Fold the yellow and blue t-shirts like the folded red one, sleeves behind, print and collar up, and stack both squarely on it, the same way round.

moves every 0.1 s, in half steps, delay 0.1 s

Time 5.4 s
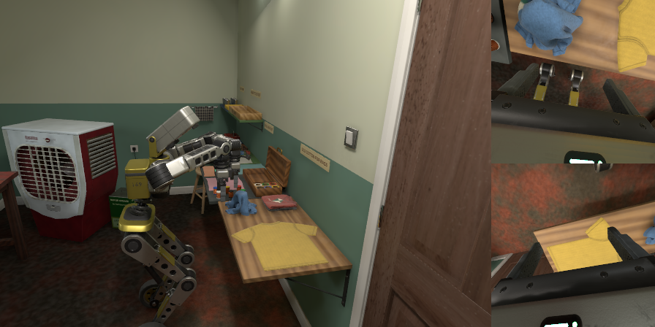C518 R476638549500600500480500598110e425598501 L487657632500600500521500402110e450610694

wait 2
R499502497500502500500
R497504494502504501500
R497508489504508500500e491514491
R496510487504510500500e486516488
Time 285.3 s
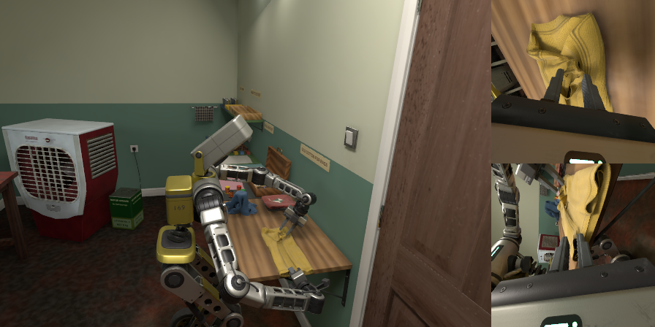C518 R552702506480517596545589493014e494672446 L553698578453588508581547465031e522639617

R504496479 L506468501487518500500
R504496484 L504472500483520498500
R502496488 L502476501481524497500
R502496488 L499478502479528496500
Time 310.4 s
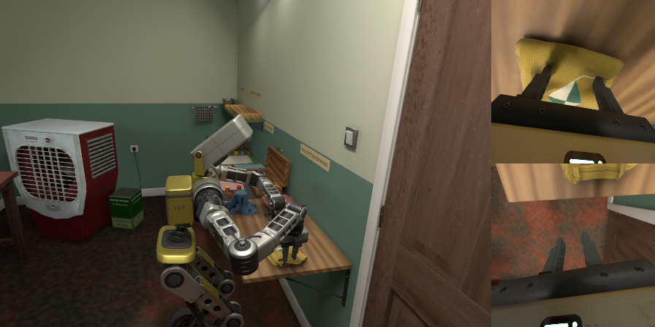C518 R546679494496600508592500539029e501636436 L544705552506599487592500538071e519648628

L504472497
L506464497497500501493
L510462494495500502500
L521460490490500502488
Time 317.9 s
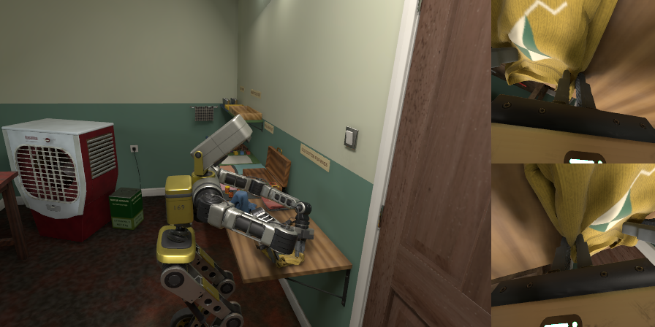C518 R539706527540589478584474548008e535643471 L565706535490589456592525530007e519653610

R503512499500498500500 L498510499
R503512499503498499500 L498510499499500502500
L498510499499500502500
hold
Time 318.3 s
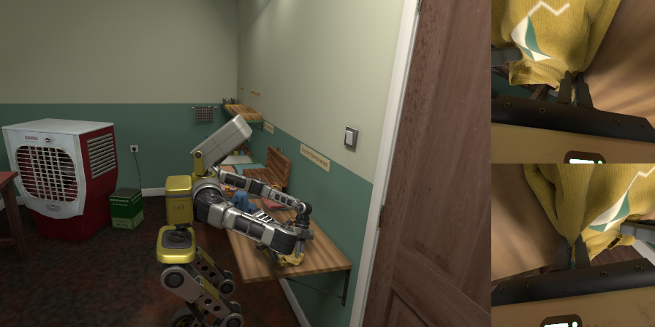C518 R539706528542588480583472549008e535643470 L564706535488589455592527529007e519654610

R501512498499500502500
hold
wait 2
R503506499 L498504499
R502500501 L499498502
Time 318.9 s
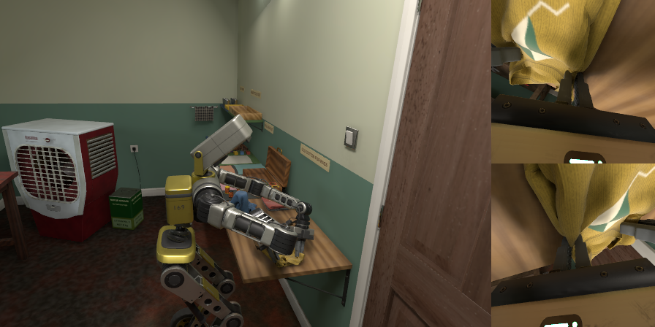C518 R539706528542588480582472549008e535643470 L564706535488589455592527529007e519654610

R499490502 L500486504
R498478504 L500476504
R499468506 L499466506
R499460506 L501460507
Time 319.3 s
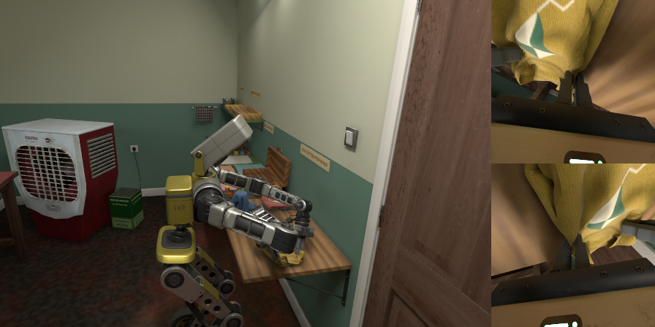C518 R539702528542589480583473549007e536642471 L564702536488589456592527529006e520652611

R497458505e507466508 L501456507
R497458505e509452509 L499458506
R497462505e508448511 L499462506
R497468505e505452512 L500468504e503488504
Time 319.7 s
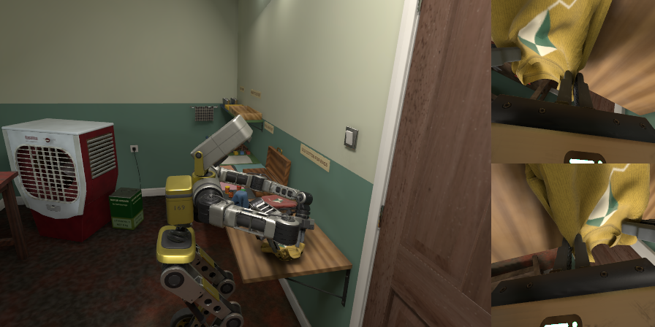C518 R538692529542589480583472549007e537632473 L564692538488589456592527529006e521647614

R498478504e503468508 L500476504e504490500
R499486502 L501486503e501494503
R499492502 L499492502e501496503
Le502496501
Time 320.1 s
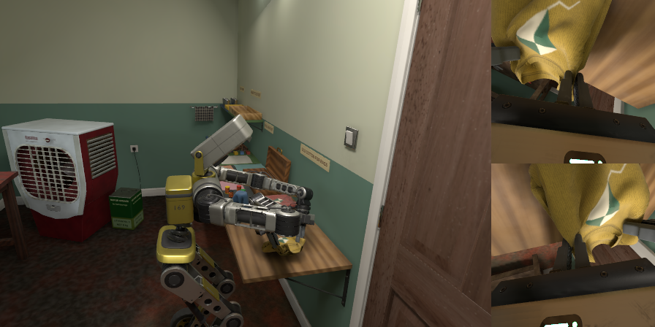C518 R538689530542589480583473549007e538628474 L564688538488589456592527529006e521646615

hold
L502502501
hold
hold
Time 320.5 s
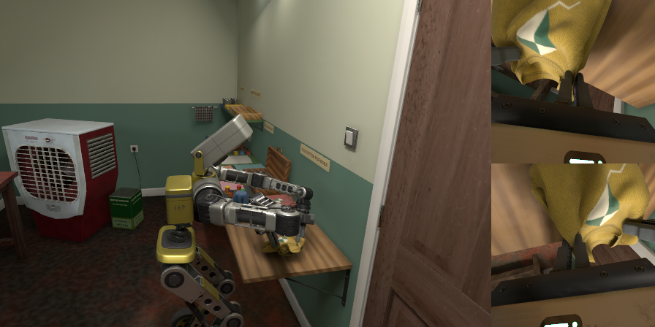C518 R538688530542589480583473549007e538628474 L564688538488589456592527529006e521645615

hold
R500490504500498500500 L500492504500498500500
R498476508500494500500e500472504 L499480511500496500500
R498462512500490500500e498450504 L498466521500492500500
R498454517500486500500 L497458528500488500500
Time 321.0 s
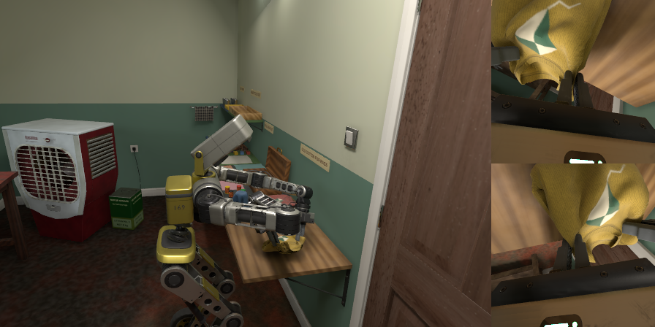C518 R538686531542589480582472551007e538625474 L564686539488589455591527530006e521645617

R498448521500482500500 L496452534500484500500
R500450522500480500500 L495452540499482502500
R501454523500478500500 L495454545499478502500
R503462524500476500500 L494462546500476500500
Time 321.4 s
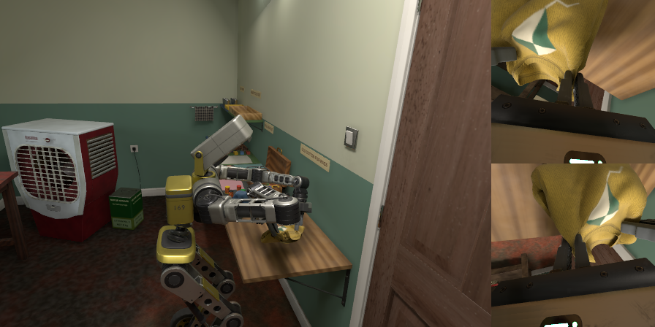C518 R538676535544589486575472560007e537617475 L563676547493589454587527540007e521641626

R503468524500476500500 L494466546500476500500
R505472525500476500500 L494470546500476500500
R505478525500474500500 L494476546502476501500
R507482526500474500500 L494480546502474501500
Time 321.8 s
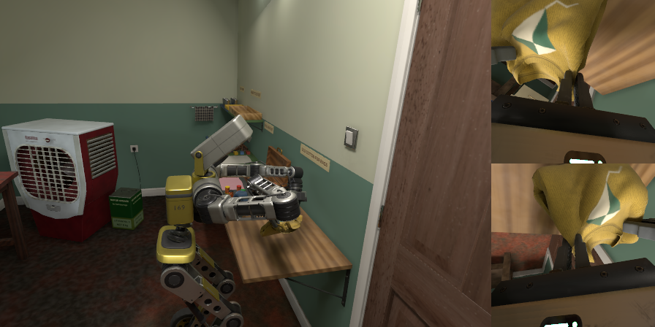C518 R539668541546589495561472574007e536613475 L561668558503589454577527557006e517638640

R510484525500476500500 L494484546500474500500
R511486526500476500500 L494486546500476500500
R511490526500476500500 L494488546500476500500
R513490527500476500500 L495490545500476500500
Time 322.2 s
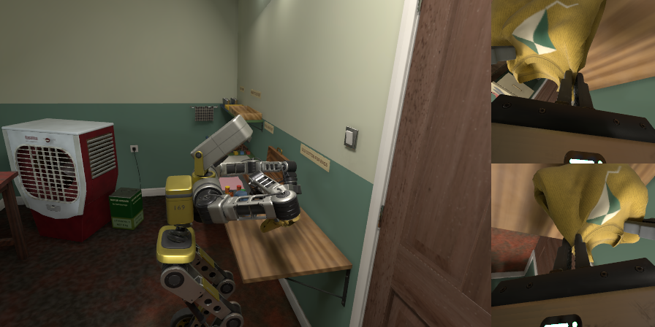C518 R541665546546589503548472583007e536612476 L560665567510589455567527569006e514637647

R512492529500474500500 L495492545500474500500
R512494529500474500500 L496494543502474501500
R515496528500476500500 L494494542502476501500
R517496529500476500500 L495496540500476500500
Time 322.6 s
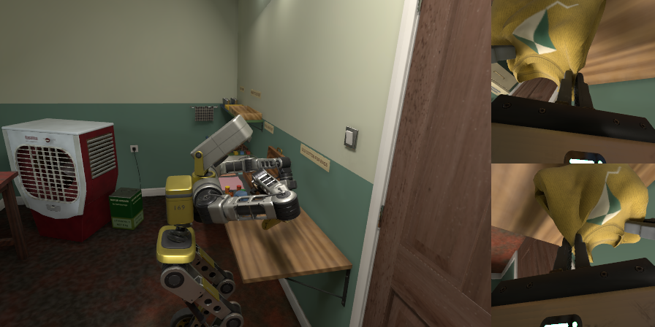C518 R544663553545589512530472591007e537613476 L559663577520589458550527582006e507636657

R517496529500476500500 L495496540500476500500
R516496526500476500500 L495498540499476502500
R515498523500478500500 L495498536500478500500
R514498521500482500500 L496498529500480500500
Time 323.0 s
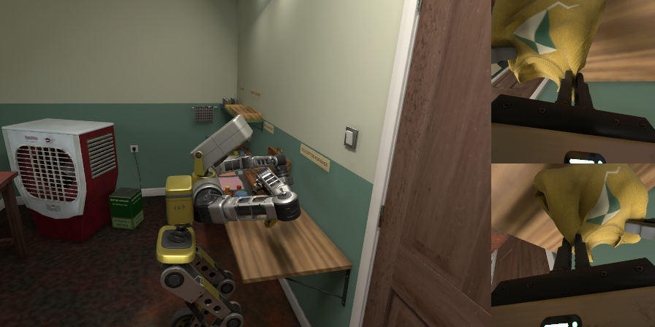C518 R547662559542589520513473595007e537615477 L558662586527588462535528589006e502636663

R510498516500486500500 L498498521502486501500
R508500511500490500500 L500500513502490501500
L501500507
hold
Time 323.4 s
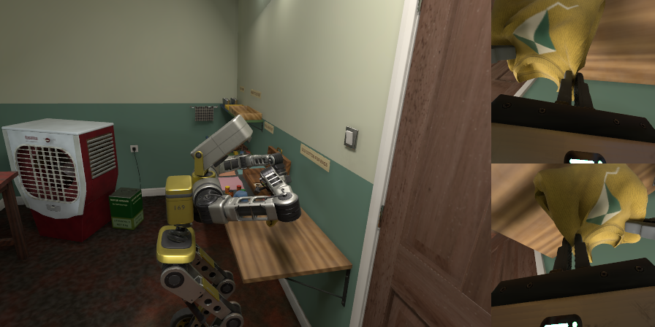C518 R549662562540589523505472596007e538615478 L557662590530589465526528592006e501635665

hold
hold
hold
B500500505
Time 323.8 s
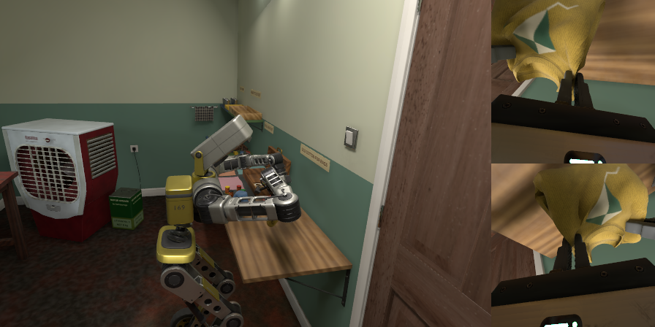C518 R549662562540589523505472596007e538615478 L557662590530589465526528593006e501635665

B500500517
L499500502 B500500534
R498500504 L498500504 B500500549
R498500504500498500500 B500500560
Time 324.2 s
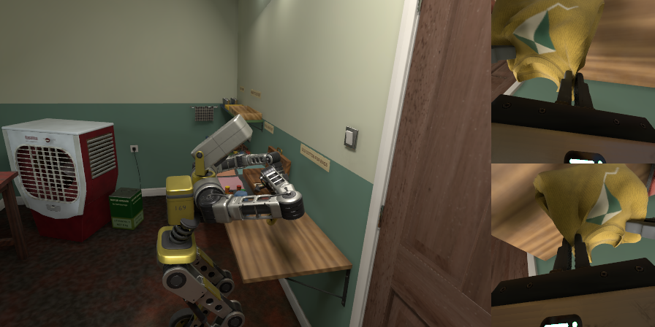C518 R549662569538589526498472596007e541615482 L554662597532589467520528594006e495635668

B500500566
L499500502 B500500568
B500500564
B500500555
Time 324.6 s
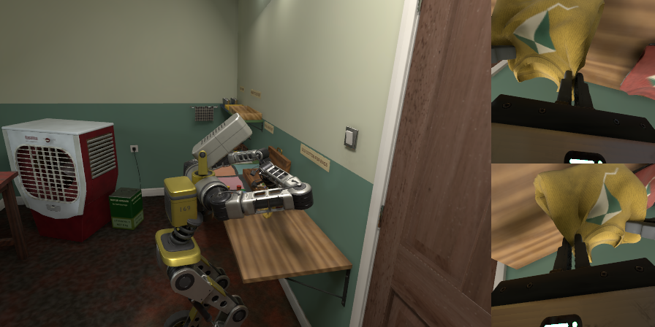C518 R543662592531589534476472593007e556616507 L542662621539589475498528596006e467635676

B500500542
L501500498 B500500527
R501500498
R502500496 L504500497
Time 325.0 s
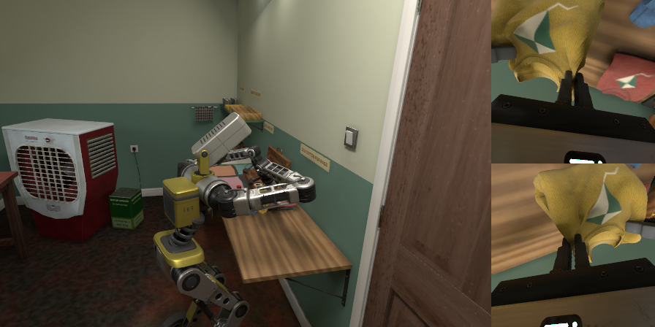C518 R539662600528589537468472591007e560616517 L536662629541589479490528596006e456635678

L503500499
hold
hold
hold
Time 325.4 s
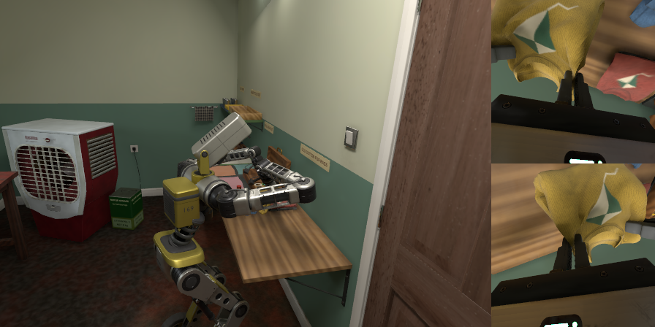C518 R540662600528589537468472591007e560616516 L537662628541589479490528596006e457635677

L500500500
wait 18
R503500506 L503500506
R507500513 L506500514
R511500522 L510498523
R514498530501498498500 L514498530503498499500
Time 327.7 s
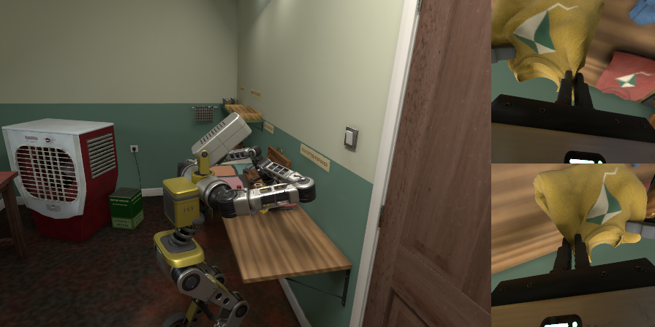C518 R541662601528589537469472591007e560616517 L537662630541589479490528596006e456635677

R517498536 L516498538504498497500
R519498541499498497500 L518500543
R517498545 L516500547501498498500
R515498546501500498500 L516500547503496499500
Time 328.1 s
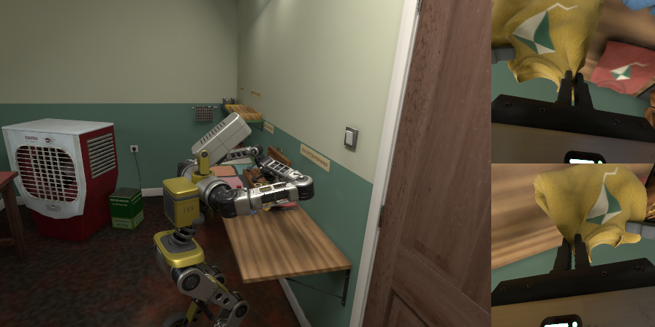C518 R545662610529588537467473590007e559616523 L541662638542589480490526596006e456635678

R513500545502500496500 L514498548504496497500
R511500544 L510498546504498497500
R508500545499498497500 L507500548504498497500
R506500546501498498500 L505500547
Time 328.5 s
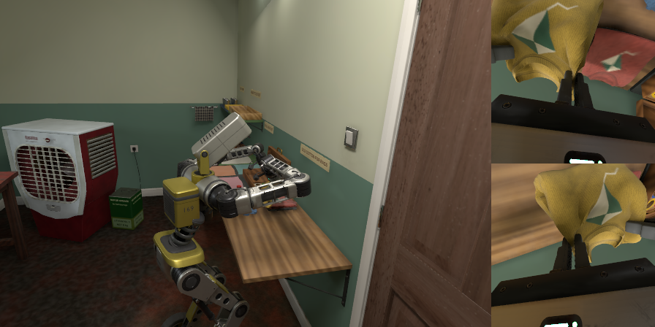C518 R547662621530588537467473590007e558616533 L544661650544588483488524596006e454635678

R502500548501498498500 L502500548503498499500
R500500547501500498500 L499502549503498499500
R499500549499500497500 L498502551504498497500
R499502549 L498502551504498497500
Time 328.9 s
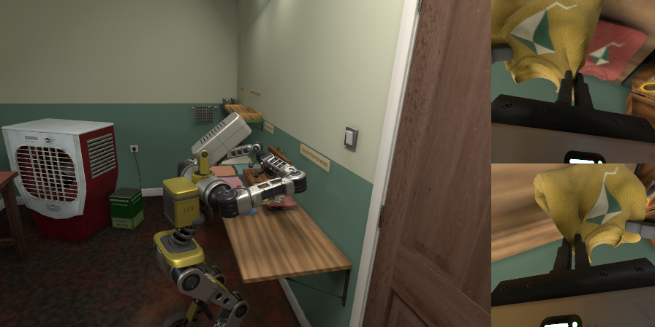C518 R548662631531587538466473590007e555616543 L544662660545588485488523597006e451636679

R498502548501500498500 L498502551504498500500
R498504548502500496500 L499502549504498500500
R498504548 L500502547504498497500
R498504546 L498506546504498497500
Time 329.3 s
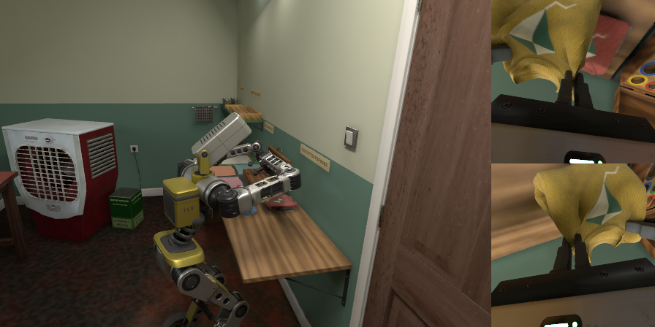C518 R547663642533587538466474590007e550617552 L544662671546588487487521597006e450636680

R500508543501500498500 L499510545
R501516541 L502516544504498500500
R501526541499498497500 L504526540505496498500
R504532536500498496500 L505536534505496498500
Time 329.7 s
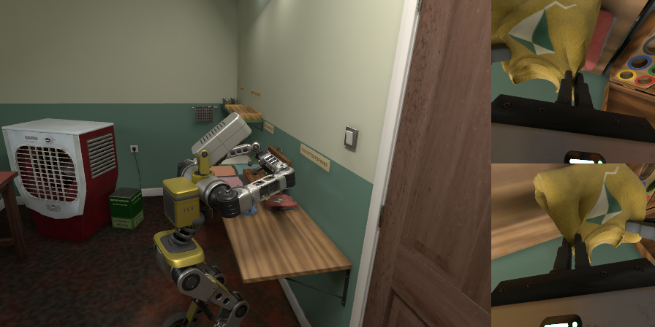C518 R548665650533586538466474590007e547619558 L544665679547588490486519597006e449636680

R512532524 L514534525505498498500
R524528515501500498500 L525526513
R536526509501500498500 L537524508503498499500
R543524509 L542524510503498499500
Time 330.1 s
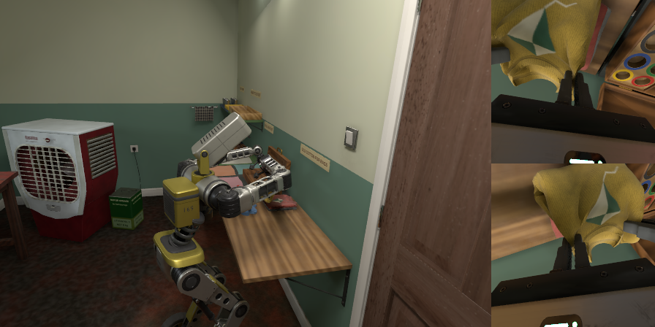C518 R551671655535585538465474590007e544623563 L548672683548588493485516597006e451639679

R543524509499500497500 L543526509
R537528506 L538528509503498499500
R533532506 L532532508
R533536506 L530534507501500498500
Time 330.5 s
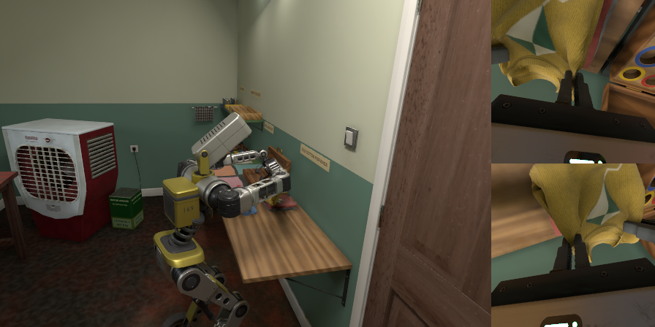C518 R561678657536585538465475590007e543628564 L557679686548588494484515598006e461641675

R529540506 L529536506
R525540504 L524540506
R521540504 L520542506
R518542505 L518542505
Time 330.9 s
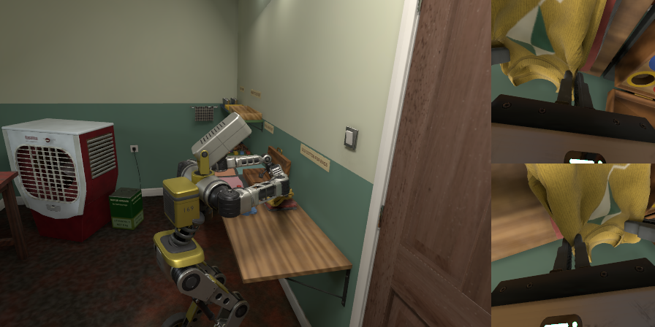C518 R566687658536585538465475590007e542633566 L563687687548587494485516598006e467644671

R514540503 L516538504
R511534501 L512534504
R506524501 L508524502
R504518500 L504516500
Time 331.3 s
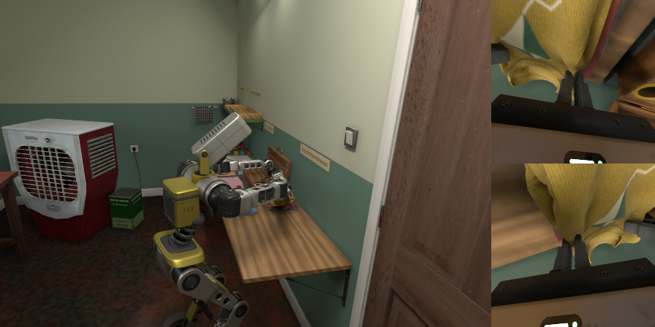C518 R569694659536585538465475590007e540637567 L565694687549587494485516598006e470646668

L502512501
hold
R500508500500500500500
hold
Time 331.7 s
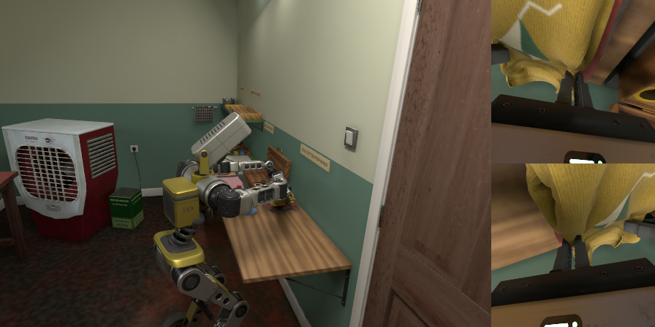C518 R569694659537585539464474590007e541637567 L566695687549587494485515598006e470646668

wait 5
R499504502 L501504503
R499502502 L501502503
R498500504 L502500505500502500500
R497496505499502502500 L502496505
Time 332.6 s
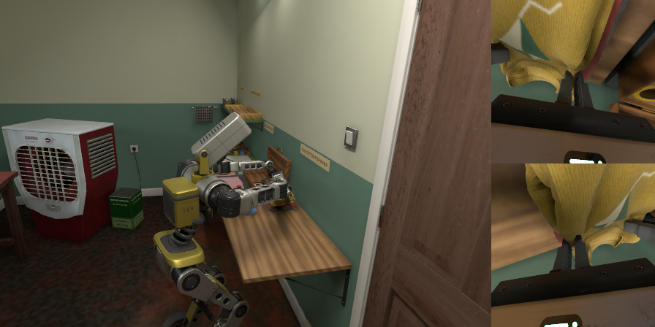C518 R569694659537585539464474590007e541637567 L566694687549587494485515598006e470646668

R497494505500504500500 L502494505502504501500
R498494504500504500500 L503494508502504501500
R498498504500504500500 L503496506500504500500
R500502504500504500500 L503502504
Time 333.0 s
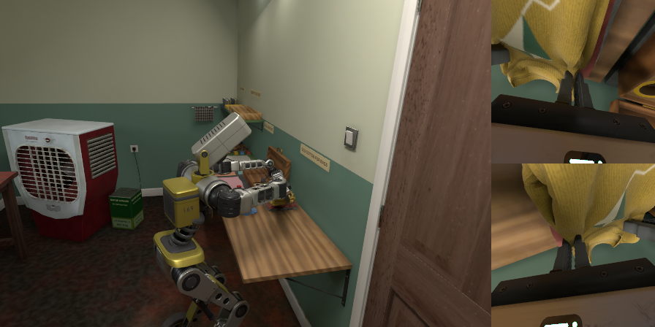C518 R569693660537585538466474591007e539637568 L566693688548587493487515598006e472645667

R498506504 L502506505500502500500
R499508502498502499500 L502506505500502500505
R500506500497502501500 L502504505
R501504498497502501507 L501504503502500501503
